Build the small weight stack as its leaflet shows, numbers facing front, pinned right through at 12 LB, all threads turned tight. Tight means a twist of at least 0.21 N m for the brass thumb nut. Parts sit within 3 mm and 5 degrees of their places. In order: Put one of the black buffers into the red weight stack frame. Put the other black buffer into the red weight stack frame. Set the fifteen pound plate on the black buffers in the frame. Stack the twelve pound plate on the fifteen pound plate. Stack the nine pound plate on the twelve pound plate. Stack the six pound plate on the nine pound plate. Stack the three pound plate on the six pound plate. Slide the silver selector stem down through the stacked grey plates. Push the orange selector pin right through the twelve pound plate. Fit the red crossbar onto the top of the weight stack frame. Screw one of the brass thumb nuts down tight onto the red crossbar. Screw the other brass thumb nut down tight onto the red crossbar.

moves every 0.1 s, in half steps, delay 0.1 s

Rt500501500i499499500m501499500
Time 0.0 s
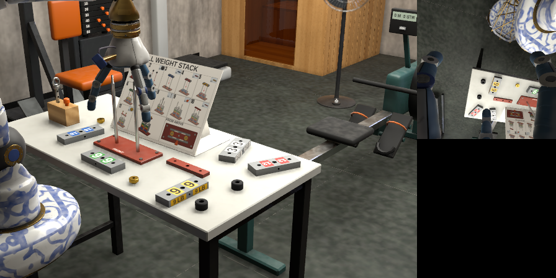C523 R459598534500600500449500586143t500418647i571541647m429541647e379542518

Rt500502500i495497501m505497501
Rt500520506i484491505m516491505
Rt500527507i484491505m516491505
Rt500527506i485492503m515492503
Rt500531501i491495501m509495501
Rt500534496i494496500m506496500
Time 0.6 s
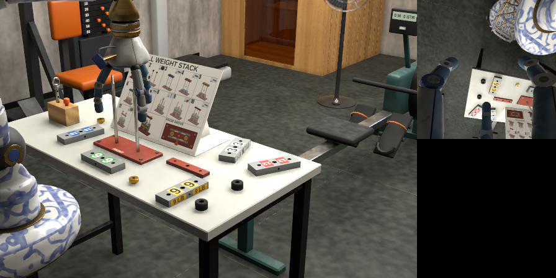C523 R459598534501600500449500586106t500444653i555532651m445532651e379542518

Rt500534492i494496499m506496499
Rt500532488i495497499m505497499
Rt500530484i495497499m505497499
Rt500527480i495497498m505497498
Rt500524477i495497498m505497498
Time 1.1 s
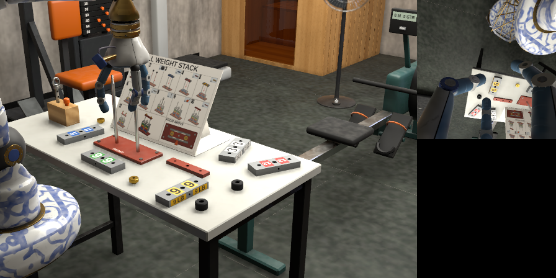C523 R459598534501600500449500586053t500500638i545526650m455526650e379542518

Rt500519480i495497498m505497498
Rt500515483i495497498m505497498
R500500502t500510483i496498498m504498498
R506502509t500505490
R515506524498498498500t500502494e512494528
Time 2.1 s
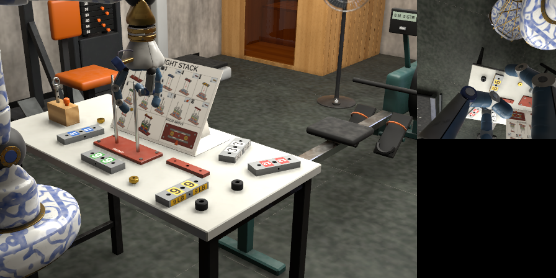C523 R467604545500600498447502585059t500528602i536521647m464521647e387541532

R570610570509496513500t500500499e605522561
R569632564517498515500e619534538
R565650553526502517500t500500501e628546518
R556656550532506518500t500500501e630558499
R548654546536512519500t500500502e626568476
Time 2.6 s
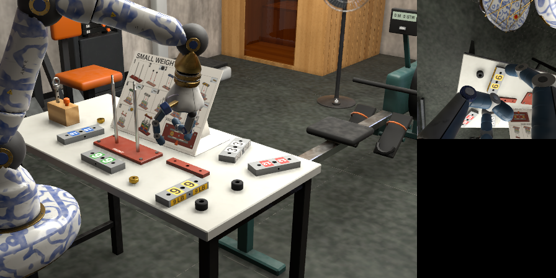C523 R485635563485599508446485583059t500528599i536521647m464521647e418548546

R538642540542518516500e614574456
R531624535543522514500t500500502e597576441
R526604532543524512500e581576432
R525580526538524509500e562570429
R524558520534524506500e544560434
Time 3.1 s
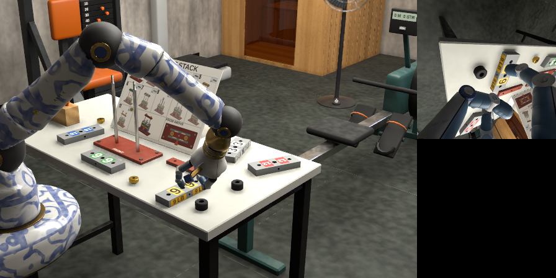C523 R495671574474585545464448578059t500528602i536521647m464521647e447569534

R521540514527522505500e530548443
R516526511521516502500e518536458
R509512504512510500500
R502504502
hold
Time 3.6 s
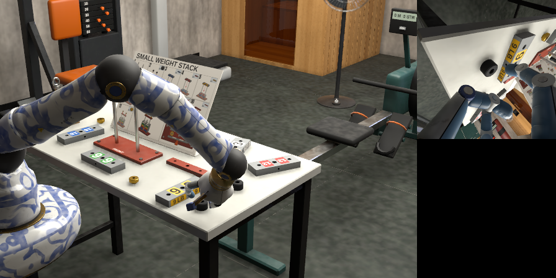C523 R500681579479572566479431569059t500528602i536521647m464521647e455581522

hold
hold
R494510509
R489522518
R490528520
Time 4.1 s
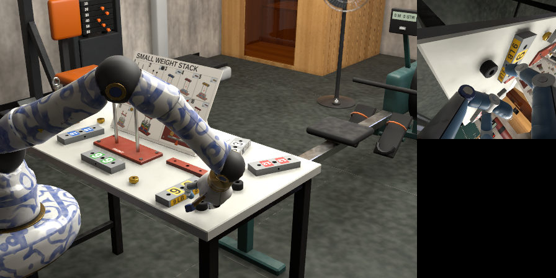C523 R499684581480572566479431569059t500528602i536521647m464521647e456582522

R493528518
R495528515
R494528513
R497516507
R498504502
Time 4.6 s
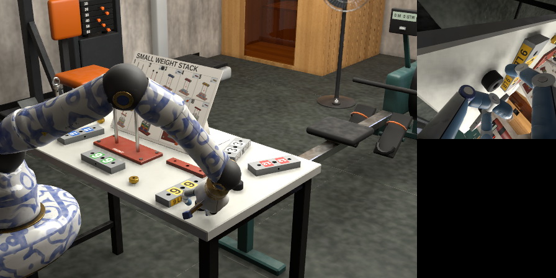C523 R498690585480572566479431569059t500528602i536521647m464521647e458586523

hold
hold
Ri492495500m508495500
Ri491495502m509495502
Ri491495502m509495502
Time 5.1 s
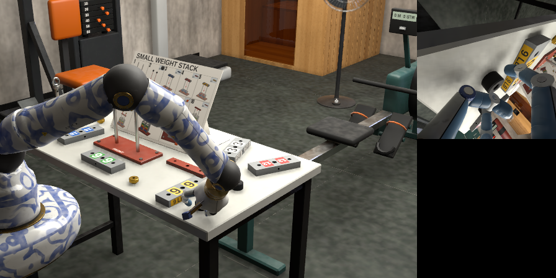C523 R497690585480572566479431569051t500528602i531518647m469518647e458586523

Ri490494501m510495501
Ri488493499m511493499
Ri488493498m512493498
Ri487493496m513492496
Ri486493496m514493496
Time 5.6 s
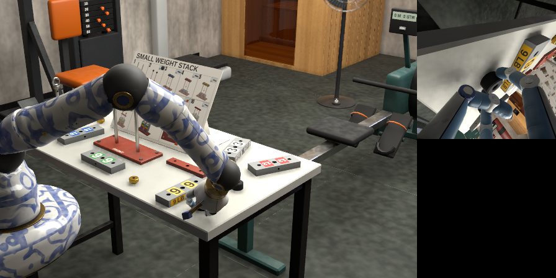C523 R497690585480572566479431569038t500528602i523512649m476512649e458585523

Ri486494496
Ri486495496m514496496
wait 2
R498474502498502500500
R492446512496504501500
R476426535489514504500
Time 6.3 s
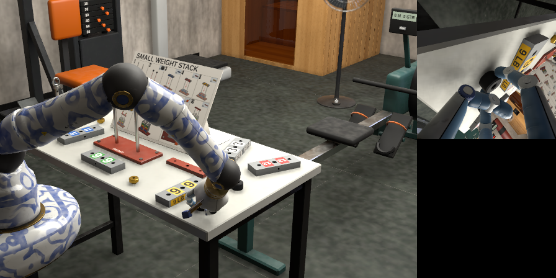C523 R497686585480572566480431570036t500528602i523509649m477509649e455581524

R462420558483524507500
R451420575479530506500
R446424582477534506500
R443424586477538506500
R444424588479540506500
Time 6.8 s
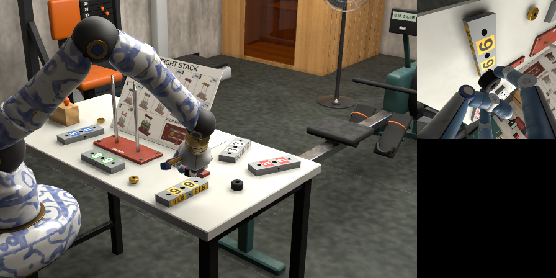C523 R486666603492582556504444583036t500528602i523509649m477509649e435558541

R445424586480540504500
R445424586480540504500
R445424586482542501500
R445426586484544499500
R444426588487544498500
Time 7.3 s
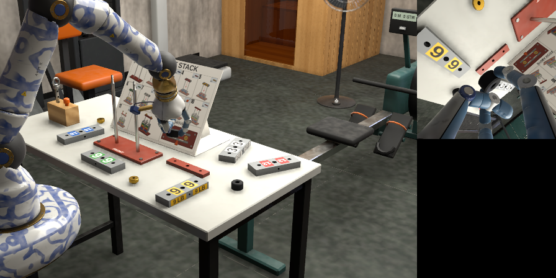C523 R472646626509591541537459583036t500528602i523509649m477509649e411547555

R444426588489544496500
R442432591492548491500
R439440595497550486500
R435450598504550479500
R434460600509552474500
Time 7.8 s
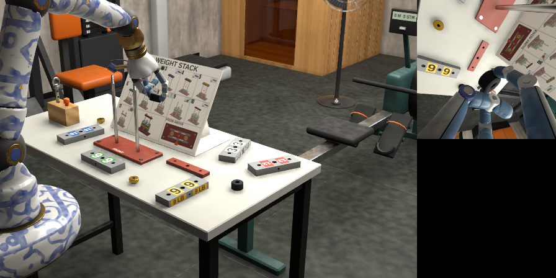C523 R458629648527592527564462566036t500528602i523509649m477509649e401547564

R432472601516550468500
R435484598521546463500
R446494580522536467500
R462500556520526476500
R481502528511514486500
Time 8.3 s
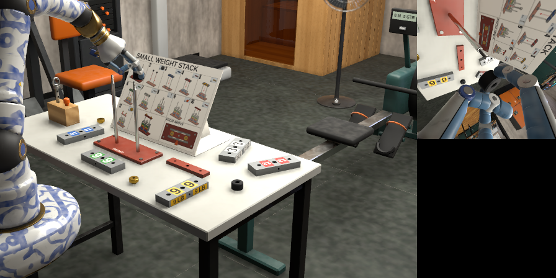C523 R442621675563575520571434526036t500528602i523509649m477509649e384557585

hold
hold
hold
hold
hold
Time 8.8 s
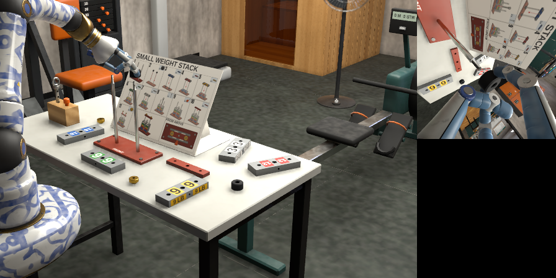C523 R440621677567572520569430521036t500528602i523509649m477509649e383558587

R496516501504500497500
R491532504505500495500
R491538504503500495500
R496538501
R500538500
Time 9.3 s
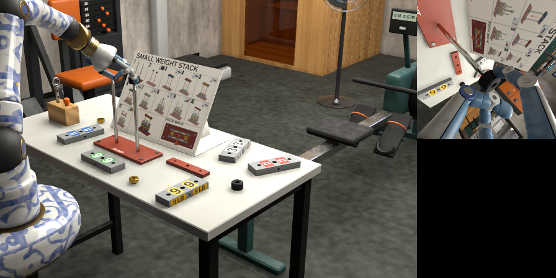C523 R439629678569569522567428520036t500528602i523509649m477509649e380559588

R500540500
R500550500e487516517
R500564498
R500584500
R500600500
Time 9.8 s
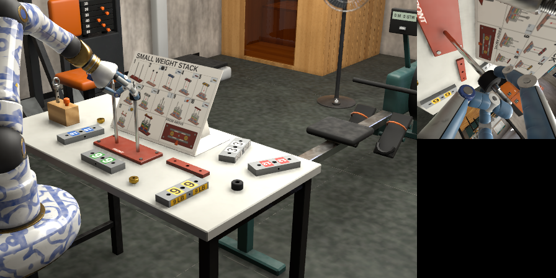C523 R439643678569569521567428520036t500528602i523509649m477509649e378563592

R500608500
R500610498
R500608498
R502604500
R500588500
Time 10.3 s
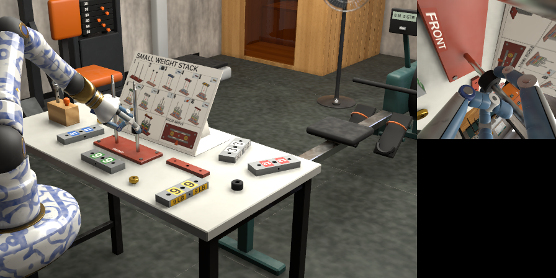C523 R439675678569570521567428520036t500528602i523508649m477509649e373579606

R500570498
R500548498
R500530500
R500514500
hold
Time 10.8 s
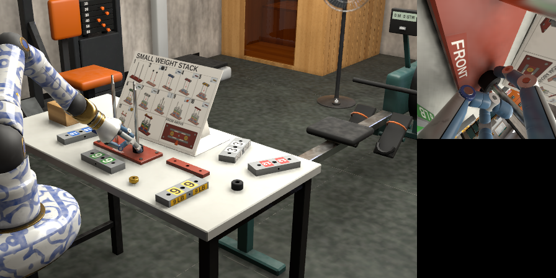C523 R439687678569569521567428520036t500528602i523509649m477509649e371587610

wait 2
Ri507505500m492505500
Ri511506500m490506500
Rm490506499
Ri510506499m490507499
Ri506506498m493506498
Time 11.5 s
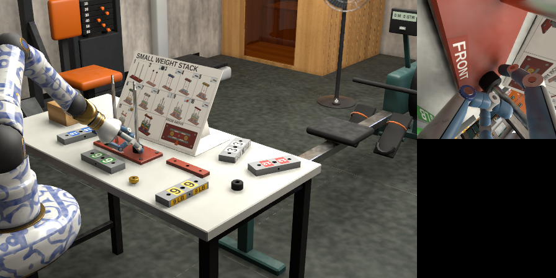C523 R439687678569570522567428520049t500528602i531514649m469514649e371588610

Ri503505498m497505499
hold
Ri500502499
hold
hold
R480480494t500500499
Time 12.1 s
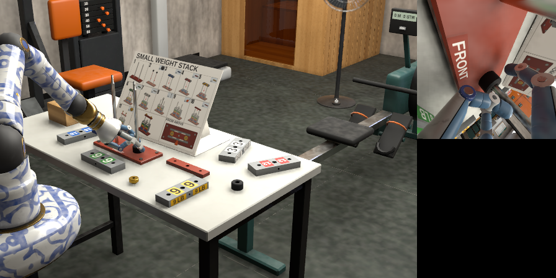C523 R439687678568570522567428520058t500528602i536520647m464520647e371588610

R456462484t500501500
R432452464
R420456446t500500501
R417472430
R424490421m500500499e449462449
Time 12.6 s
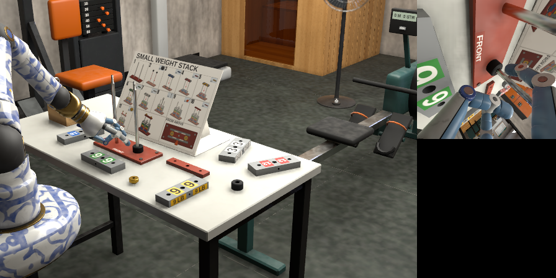C523 R426678671568570522567428520059t500529602i536520647m464520647e363578602

R440500432t500500499e461472459
R458500451e474482472
R479500474e487492486
Rt500500501e497498496
Rt500500501
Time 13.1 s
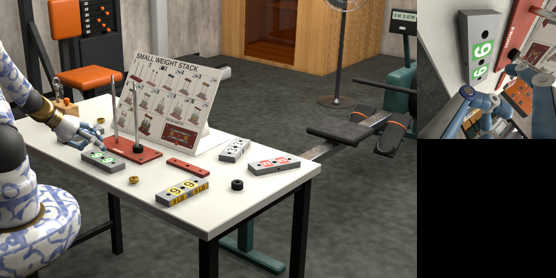C523 R411677656568569522567428520059t500528602i536520647m464520646e353571592

hold
hold
R500500500 B505501504
Rt500500499 B513502511
B521504519
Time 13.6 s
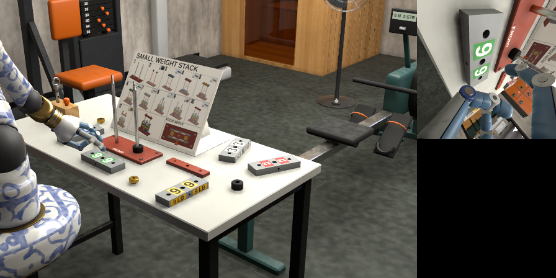C523 R411677656568570522567428520059t500528603i536520647m464520646e353571593

B529506525
B535507531
Rt500500501 B540508535
B544509538
B545510540
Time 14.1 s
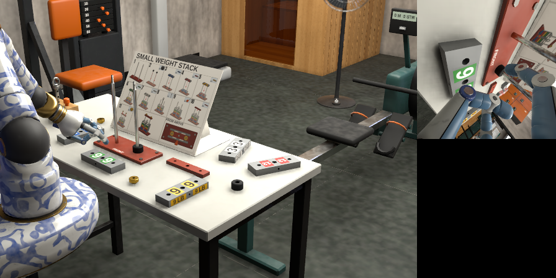C523 R411677671566570529564428527059t500528602i536520647m464520646e359571602

Rt500500499 B544509539
Rt500500499 B542508536
Rt500499500 B537508533
Rt500500501 B531507528
B524505521
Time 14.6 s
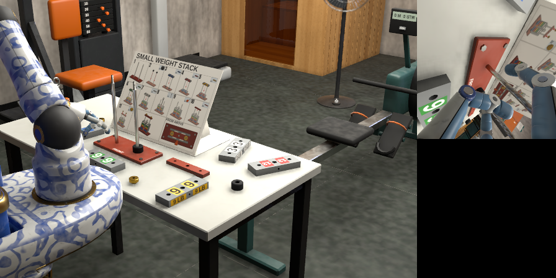C523 R406677693561570538560428536059t500528602i536520647m464520646e366571618

B515502513
Rt500500499 B507501505
hold
hold
hold
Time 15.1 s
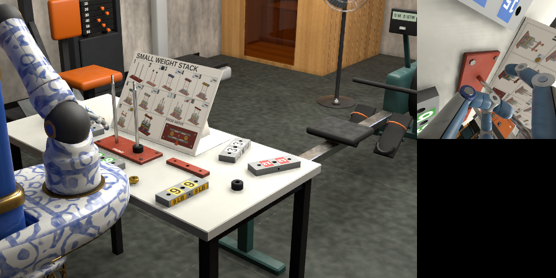C523 R405677698560570540558428538059t500528602i536520647m464520646e367571621

Rt500500501
hold
hold
hold
R513492473496508511500t500500499
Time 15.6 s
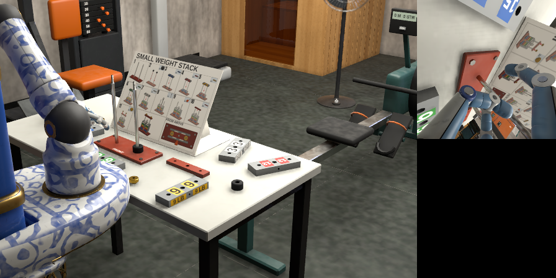C523 R405677698560570540558428538059t500528603i536520647m464520646e367571621

R529486441492516524500
R547482416490526532500
R560480401486532535500
R572480397486536531500t500500501
R580484397487538527500
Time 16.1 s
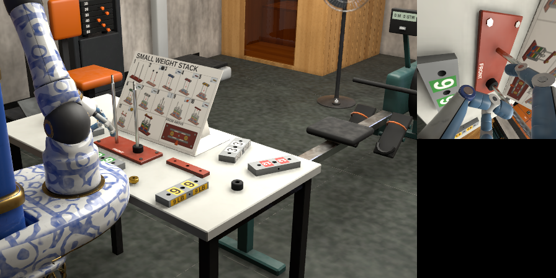C523 R418673676546586521583450526059t500528602i536521647m464520646e388554613

R587488404488538523500
R593490411491538518500t500500499
R600494416492536512500t500500499
R605496421493534505500t500499500
R608498424494534503500t500500501
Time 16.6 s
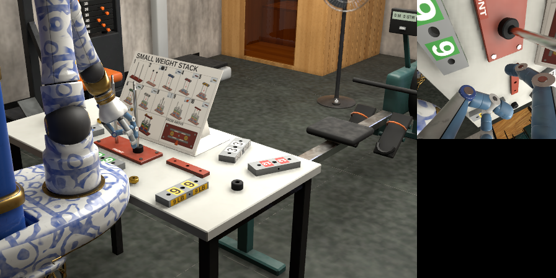C523 R440671653536593503593463502059t500528602i536521647m464520646e403547606

R608500428496534501500
R609502430495534497500
R612504434495534495500t500500499
R615508441492534491500
R619512451489536486500
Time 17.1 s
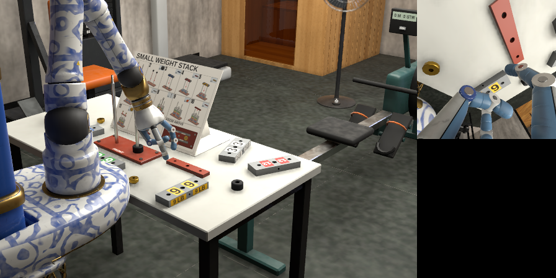C523 R470672634535593489589463474059t500528602i536521647m464520646e414546606

R621518462486536480500
R623522470485536474500t500500501
R621528481484536468500
R616530488483532467500
R593526496486524470500
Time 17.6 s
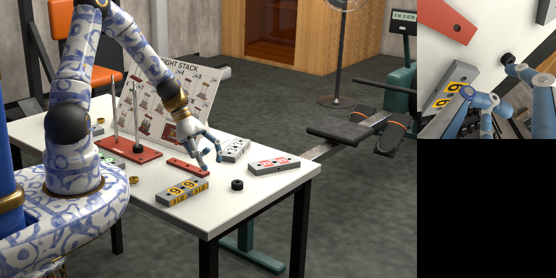C523 R505678624546580461564440453059t500528603i536521647m464520646e425567635

R567520499489516476500t500500499
R535510501495508485500
hold
hold
R500500500t500500501
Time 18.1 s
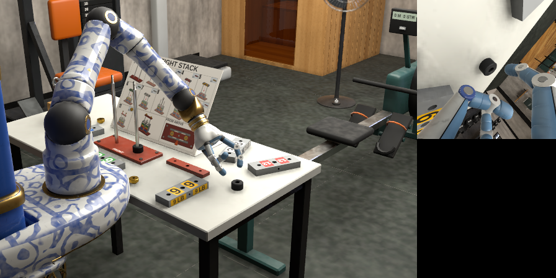C523 R514681623551572453553431451059t500528602i536521647m464520646e427577643

hold
hold
R509514496500500498500t500500499
R519526492t500500499
R520532490t500499500
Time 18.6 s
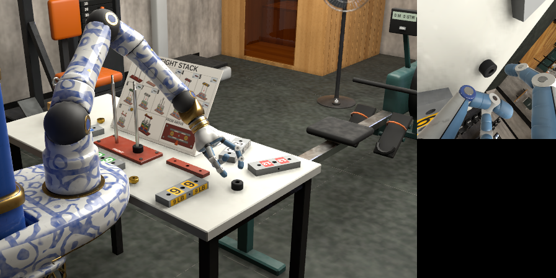C523 R516683623551572453553430451059t500528602i536521647m464520646e427578644

R514530489t500500501
R510530490
R510528490
R507516495t500500499
hold
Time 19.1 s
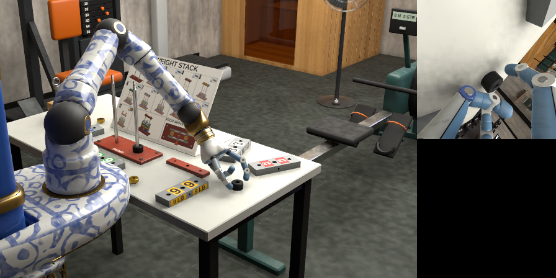C523 R519691620551572453553430451059t500528602i536521647m464520646e432586647

hold
Ri495497500m505498500
Ri497499501m503499501
R500500500t500500501i497499501m503499501
Ri497499501m503498501
Ri497498501m503498501
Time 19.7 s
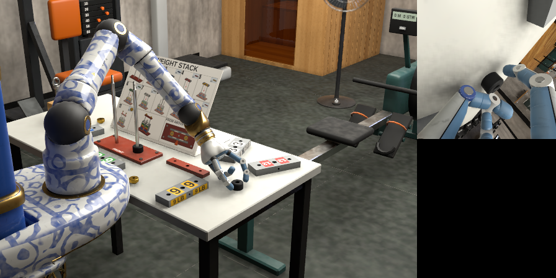C523 R519691620551572453553430451054t500528602i533519648m467519647e432586647

Rt500500499i497498501m503498501
Rt500500499i497498501m503498501
Rt500500501i496498500m504498501
Rt500500501i495497500m504498500
Ri495497500m505497500
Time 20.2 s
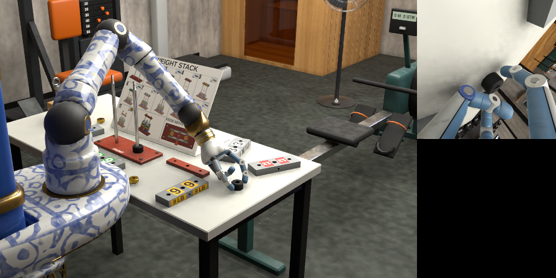C523 R519691620551572453553430451048t500528602i529517649m471517649e432586647

Ri495497500m505497500
Rt500500499i495497499m505497499
Ri494497499m506497499
R500494500i494497498m506497498
R495470505500498502500
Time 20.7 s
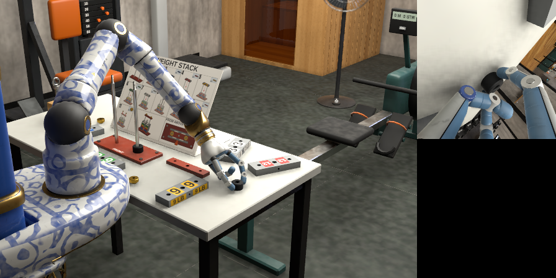C523 R519691620551572453553430451040t500528602i524513649m476513649e432586647

R488444512500496502500t500500501m506499499e486446470
R467428531501488506500i494500499e468428459
R447424553504478509500e452420450
R434426568504474509500e444420442
R426430573502470510500
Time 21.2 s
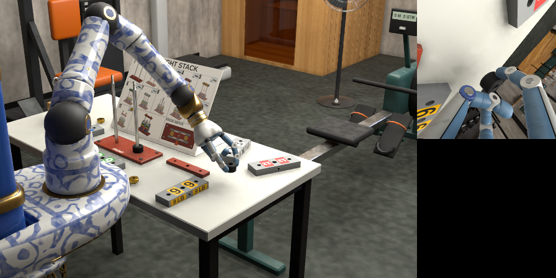C523 R513676627553575459560434456039t500528603i524512649m476512649e425571639

R425432576502468510500
R423430578504468509500
R423430578503470507500
R423432578503468506500
R425432577503468506500
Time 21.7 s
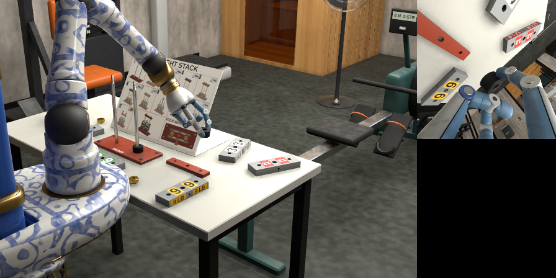C523 R493657649556580478575440473039t500529603i524513649m476512649e412554621

R425432577503468504500
R423430578502466502500
R423432578502466500500
R421434574502466498500
R414438573504466497500
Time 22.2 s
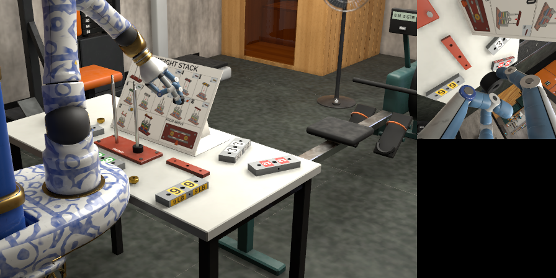C523 R472638670558582498581442497040t500529603i524513649m476512649e408547606

R407444567503466495500
R400452560503464493500
R390462552502464491500
R384472541502464491500
R382480531504466489500
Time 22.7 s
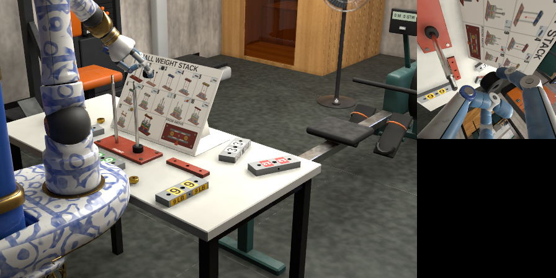C523 R443624689559578522574437524040t500529603i524513649m476512649e403545599

R386488524504468487500
R407496514502476489500
R432500509501484494500
R466500504502490498500
R490500500
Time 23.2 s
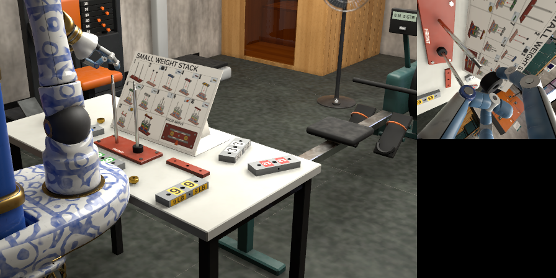C523 R419621695559572536561431538039t500528603i524513649m476512649e399545598

hold
R500500500
R500502502
R502516502499500496500
R504532501497500494500
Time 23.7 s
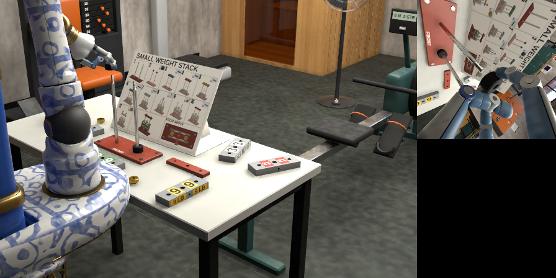C523 R418622695559572538560430538040t500529603i524513649m476512649e398545599

R502540502
R502540502
R500538500
R500538500
R500550498
